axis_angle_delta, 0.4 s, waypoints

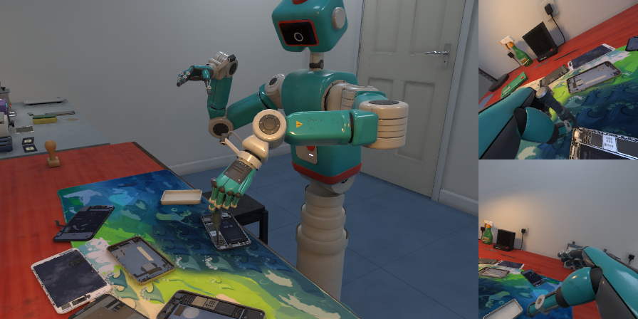R 355 -128 997, 45 66 -60, 88 -21 43, 63, tips 10 -8 81, 14 69 82, 3 70 83, -8 70 80, -19 69 68. L 485 222 833, 22 -29 -93, -86 -52 -4, 5, tips 10 -20 82, 11 -40 83, 4 -30 43, -6 -28 37, -14 -27 35. Camera 745 728 1108, -49 -81 -31, -85 52 -1

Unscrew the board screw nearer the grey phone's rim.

right position: 0.0 0.0 0.0; rotation: -0.09 -0.99 -0.09 0.1
left position: 0.0 0.0 -0.1; rotation: 0.00 0.00 1.00 18.0; gripper: 0.0; thumb: 0.1 -0.9 -0.2; index: 0.1 1.0 -0.3; middle: 0.0 0.0 0.0; ring: 0.0 0.0 0.0; little: 0.0 0.0 0.0
